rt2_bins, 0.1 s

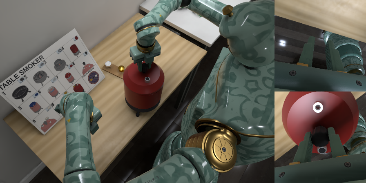R 381 -27 1110, 0 0 -100, -60 -80 0, 30. L 423 311 1074, -1 1 -100, -12 -99 -1, 22. Base. Camera 150 464 1812, 24 -45 -86, -88 -48 1

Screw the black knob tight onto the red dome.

0 128 128 128 129 127 87 255 128 128 128 128 128 128 204 128 128 128
